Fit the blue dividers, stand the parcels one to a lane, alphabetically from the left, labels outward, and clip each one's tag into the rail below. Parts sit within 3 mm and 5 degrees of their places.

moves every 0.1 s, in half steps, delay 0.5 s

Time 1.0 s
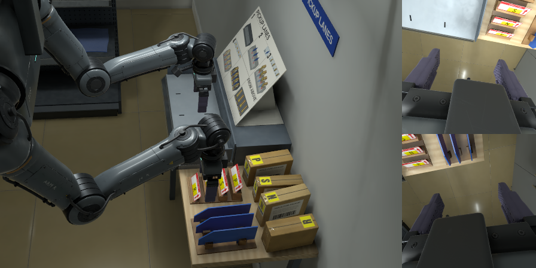C545 R525774465500600500513500401094e449733419 L521776557500600500514500401094e438733529

hold
B501503503
B502509509
B502519519
B501529528
B501537537
B502544544
B504551551
B507557556
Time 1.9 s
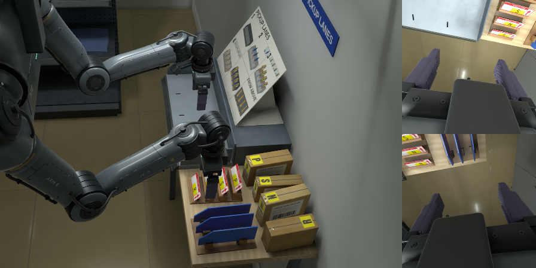C545 R526774470500600500515500401094e449733421 L519776562500600500515500401094e437733531

B510562561
B511564564
B511565565
B511566566
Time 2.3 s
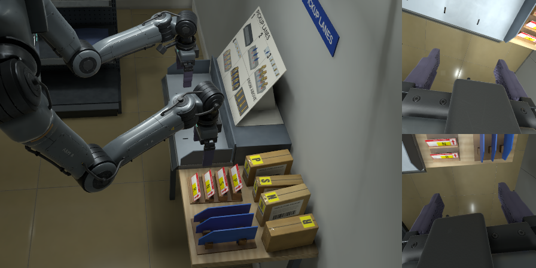C545 R522774503500600500527500404094e452733443 L504776593500600500527500404094e428733551

B511565565
B510562562
B510558558
B510553553
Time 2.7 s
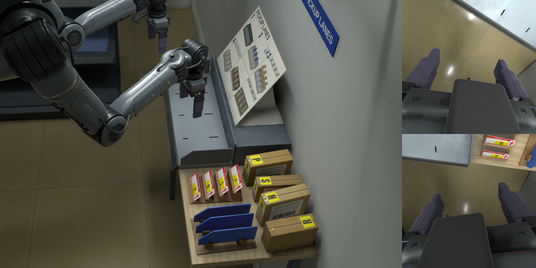C545 R511774554500600500545500411094e453733481 L476776640500600500545500411094e410733582

B509547547
B507540540
B506532532
B505523523
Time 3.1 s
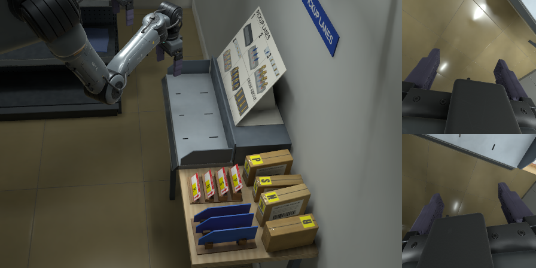C545 R489774604500600500562500421094e448733521 L438776681500600500562500422094e385733612

B503513514
hold
hold
hold
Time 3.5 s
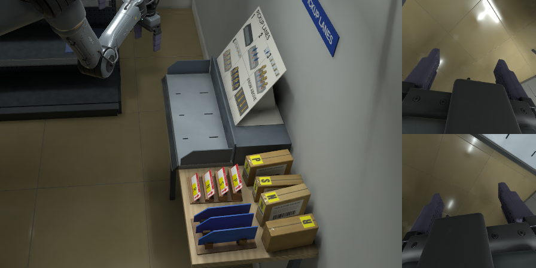C545 R469774636500600500572500431094e439733550 L408776706500600500572500431094e363733631

hold
hold
hold
R508502480501502499460 L500508500
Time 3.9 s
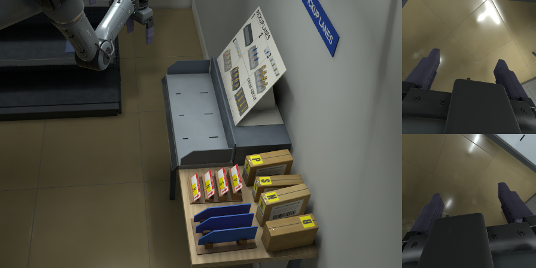C545 R463774644500600500575500433094e435733559 L399776711500600500575500433094e355733636

R518504459500506497460 L500514500
R529506436501508496460 L500518497
R537506425503510494500 L500516500
R540510413501510496460
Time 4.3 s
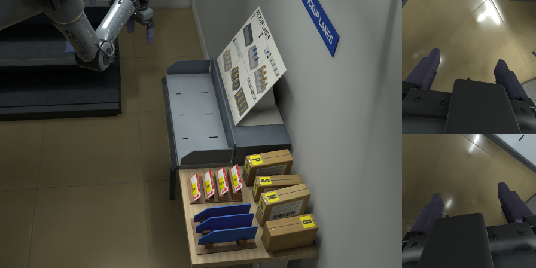C545 R463774643500600500575500433094e435733559 L400776710500600500575500433094e355733636

R541510409503512494460 L500502500
R543508408503512494472
R544508406503512494500
R543508408503512494500
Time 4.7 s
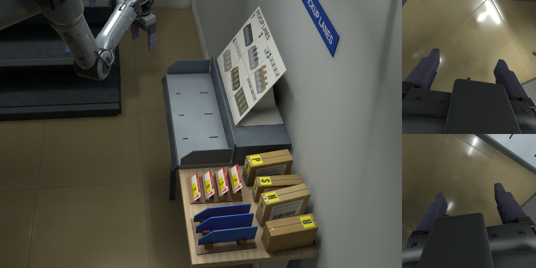C545 R468775633503600501571499430074e435736551 L400779711500600500575500433094e354733636

R541510406501512493500
R543508408501512493500
R544508406501512496500
R544508406501512496500
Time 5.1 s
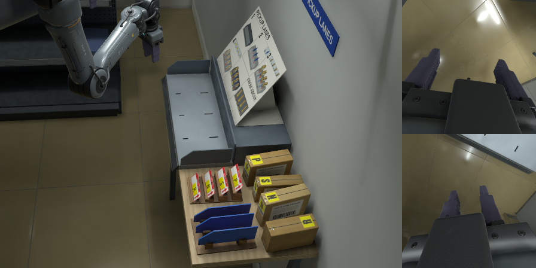C545 R478777613507600503565498424029e434740534 L400780711500600500575500433094e354733636

R543508408503512494500
R544506409501512496500
R544506409501512496500
R544504409501512496500
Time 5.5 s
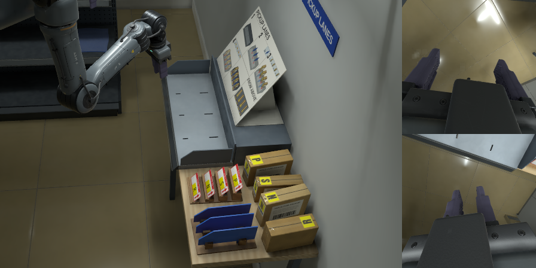C545 R487779591512599504557497418026e429741519 L400780711500600500575500433094e354733636

R543506408501512496500
R546504408501512496500
R546504408501512496500
R546504408500512497500
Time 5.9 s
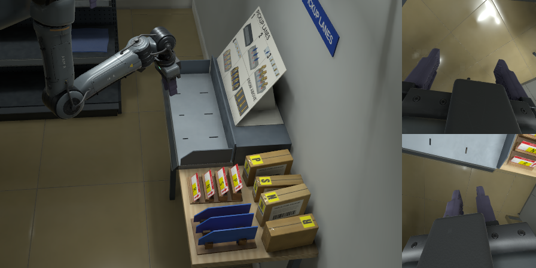C545 R497780571515599505549497413026e420741513 L400780711500600500575500433094e354733636

R544504409501512499500
R546502408501512499500
R544502409501512499500
R546502408500512497500
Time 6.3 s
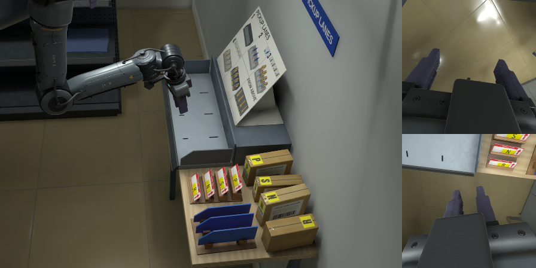C545 R507781549518598505541497409026e412741518 L400780711500600500575500433094e354733636

R546502408500512497500
R546502408501512499500
R544502409501512499500
R541502417501512499500
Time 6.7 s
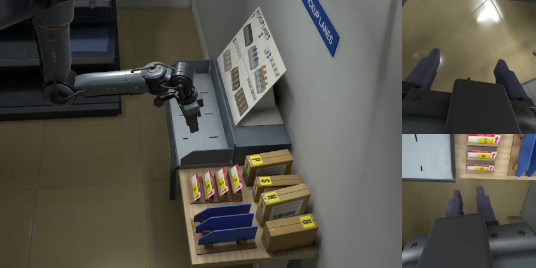C545 R516782529520598505533498405026e415742527 L400779711500600500575500433094e354733636

R536502426500510500500
R526500445500506500500
R517500463500504500500
R508500483
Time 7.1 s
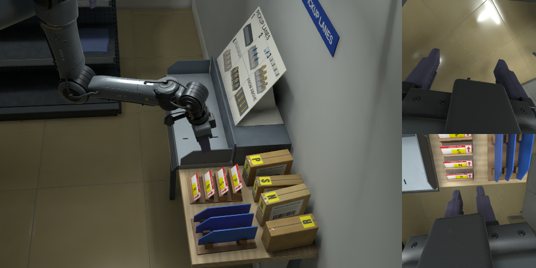C545 R526783508521598505524499403026e427741531 L400779711500600500575500433094e353733636

R504500496499502499500
hold
hold
hold
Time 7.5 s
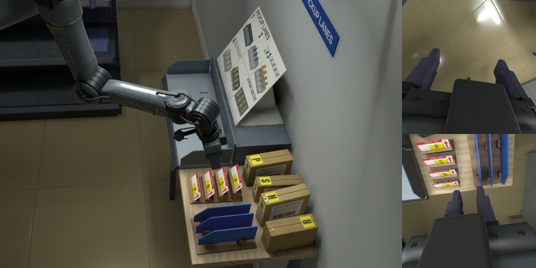C545 R533783493522598504518500402026e439740529 L400780710500600500575500433094e354733636

R500506500e501506501 L500508500e500506500
R500518500e501518501 L500520500e500518500
R500530500e501532501 L500532500e500532500
R499542499e501540501 L500542500e500540500
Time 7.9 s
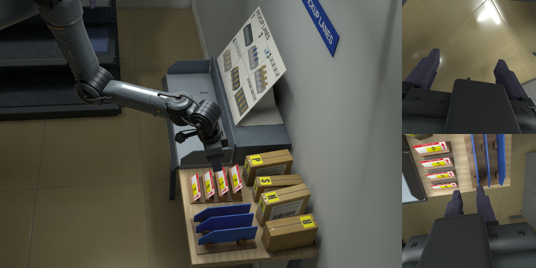C545 R534784492522597503517500401026e440740528 L400779711500600500575500433094e353733636

R500550500e500542503 L500550500e497542500
R501548501e500540503 L500548500e497542500
R500542500e501540501 L500542500e499540499
R500540500e501540501 L500540500e500540500
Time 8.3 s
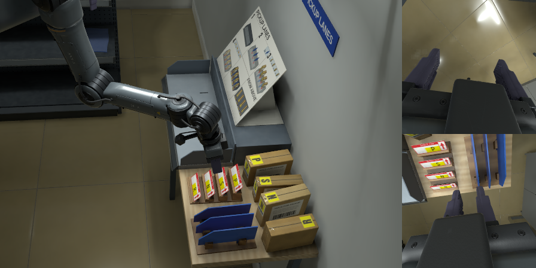C545 R534787492522597503517500401026e440742528 L400783711500600500575500433094e353735636

R500540500e500540500 L500540500e500540500
R500540500e500540500 L500538500e500540500
R500538500e500540500 L500538500e500540500
R500538500e500540500 L500538500e500540500
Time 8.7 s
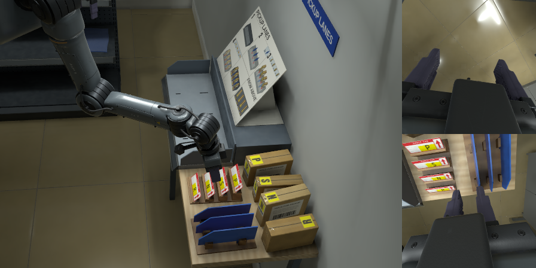C545 R534797492522597503517500401026e440751528 L400793711500600500575500433094e353744636

R500540500e499540501 L500540500e500540500
R500538500e499540501 L500538500e500540500
R500538500e500540500 L500538500e501540501
R500538500e501540501 L500538500e503540500
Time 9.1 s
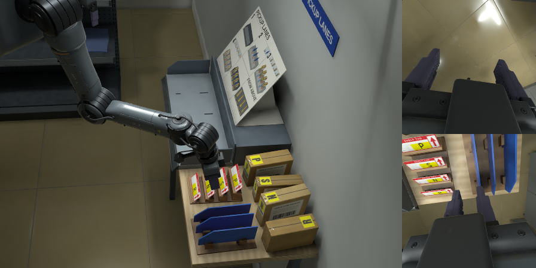C545 R534806492522597503517500401026e440760528 L400802711500600500575500433094e353753636

R500530500e501540501 L500532500e504540499
R500518500e501532499 L500520500e504532499
R499508499
hold
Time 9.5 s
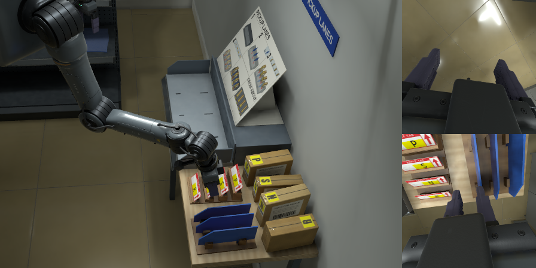C545 R534815492522597503516500401026e440768528 L400811711500600500575500433094e353762636

hold
L500502500
hold
R503504497
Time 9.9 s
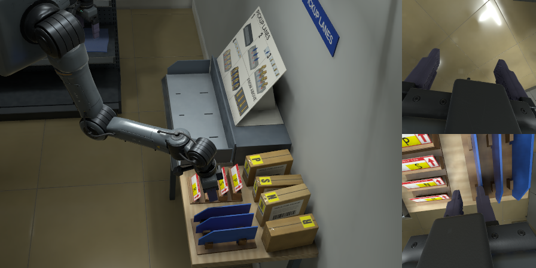C545 R534821492522597503517500401026e440777528 L400817710500600500575500433094e353770636

R506518489
R510530479
R510542479
R508548483
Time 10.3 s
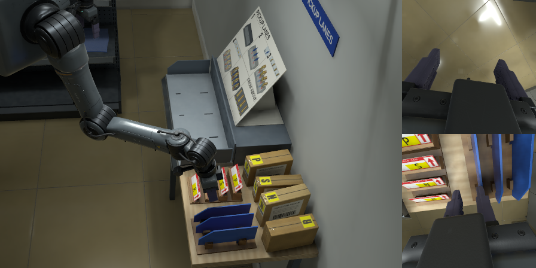C545 R533821492522597503517500401026e440777528 L400817711500600500575500433094e354770636

R504550490
R501546499500500500500
R500538500
R500530500
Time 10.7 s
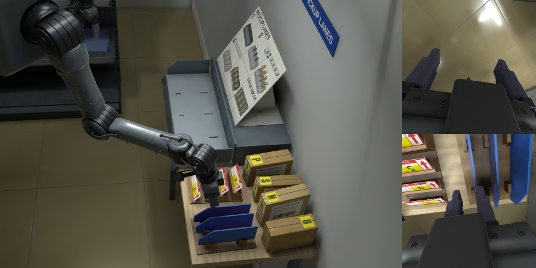C545 R535825489522597503517500401026e442777527 L400817711500600500575500433094e354770636

R500516500
hold
hold
R499502499500500500474
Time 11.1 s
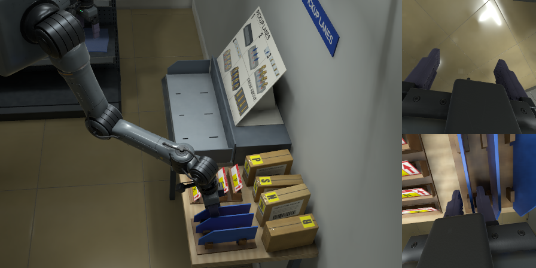C545 R536836487522597504517500401026e444776527 L400817711500600500575500433094e354770636

hold
hold
hold
hold
hold
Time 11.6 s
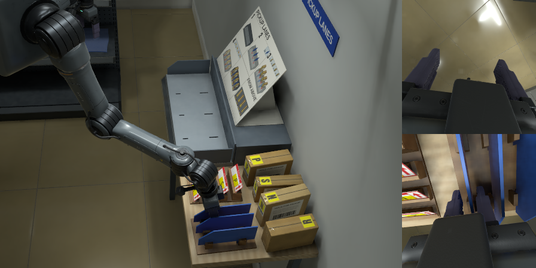C545 R536839487522597504517500401026e445776528 L400817711500600500575500433094e354770636

hold
hold
R500478500
R500452500
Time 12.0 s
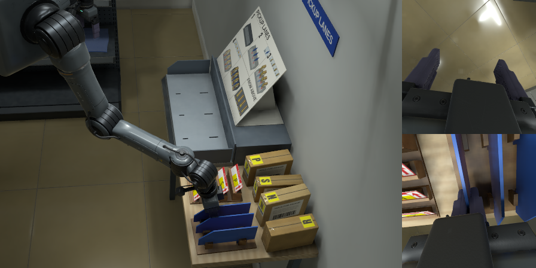C545 R536839487522597504517500401008e445776528 L400817711500600500575500433094e354770636

R500430500
R499414504
R495408520
R489414540
R482440567
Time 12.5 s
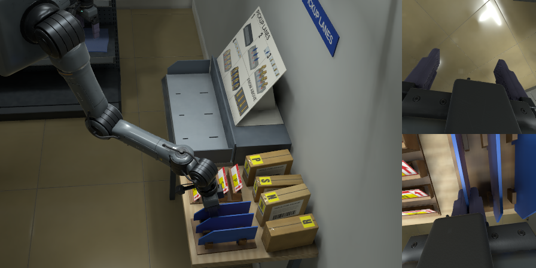C545 R536836487522597504517500401008e444776528 L400817711500600500575500433094e354770636

R481466591
R481488602503502500500
R481498602
R483500603
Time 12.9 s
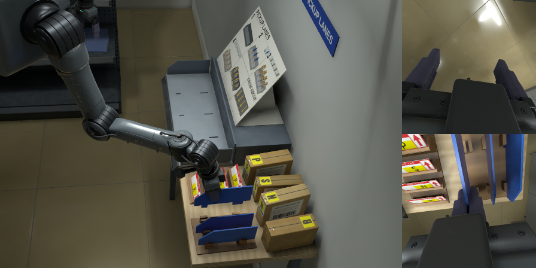C545 R535817490522597503517500401008e442777526 L400817710500600500575500433094e354770636

R483500603
R483500603
R483500603
R483500603
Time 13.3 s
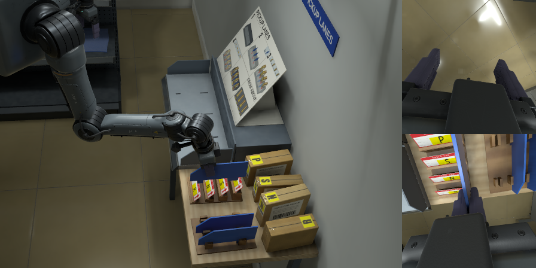C545 R531810510522597504515500401008e434778526 L400817711500600500575500433094e354770636

R481500602
R483500601
R484500602
R483498603
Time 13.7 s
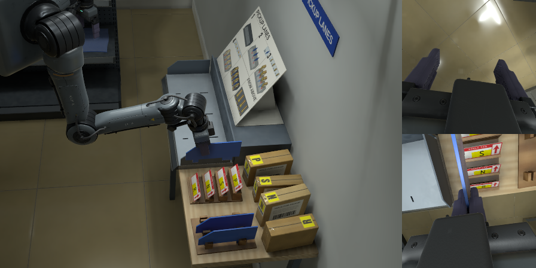C545 R527810533522597504515500401008e428779524 L400817711500600500575500433094e354770636

R483498603500502500500
R484500602
R484498602
R483498603
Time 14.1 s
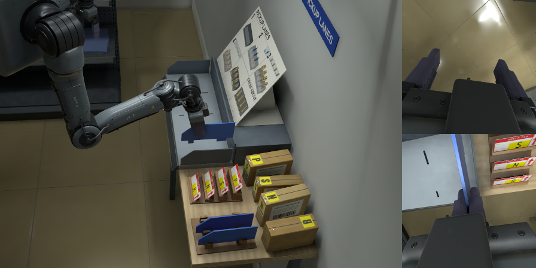C545 R523810555522597503515500401008e430779519 L400817711500600500575500433094e354770636

R483498603
R484498602
R484498602
R483498603
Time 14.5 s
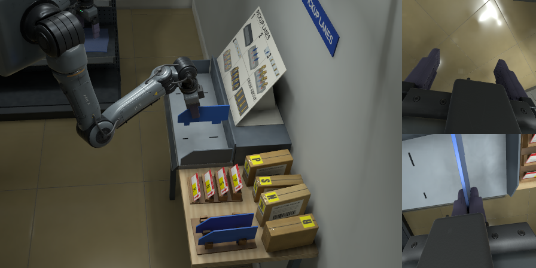C545 R519810578522597503514499401008e439777520 L400817711500600500575500433094e354770636

R481498602503502500500
R481498602
R483500601
R484500602
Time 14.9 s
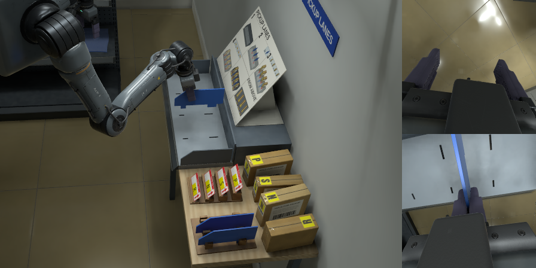C545 R515810601522597503514499401008e448775529 L400817711500600500575500433094e353770636

R484506599500500500500
R488530586
R492558568
R499574538
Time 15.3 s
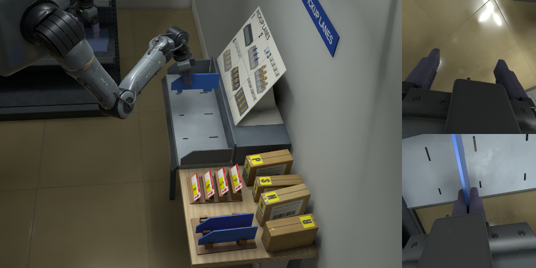C545 R511810624522597503513500401008e453771545 L400817711500600500575500433094e353770636

R507576513
R508562500
R504544499
R501522499
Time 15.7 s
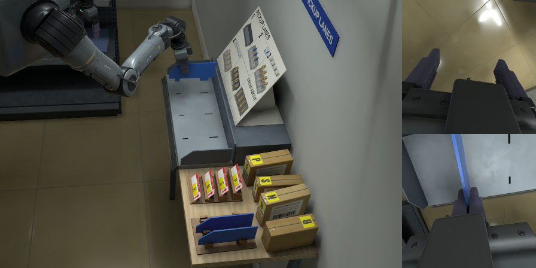C545 R508815645522597503513500401008e454763563 L400817711500600500575500433094e353770636

hold
R501500499
hold
hold
